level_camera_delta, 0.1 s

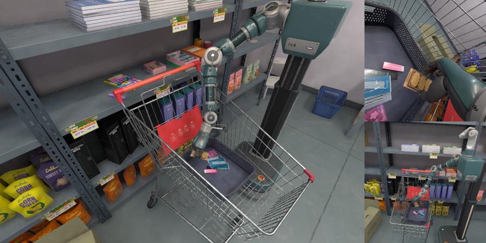R 94 826 682, -12 99 2, -43 -3 -90, 42, tips 15 16 124, 24 72 126, 6 74 125, -10 43 56, -22 41 51. Camera 1495, -1 65 76, 100 1 0

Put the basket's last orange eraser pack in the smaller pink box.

R500479500500500500485t501515498i499492499m500493498r500499501l500500500
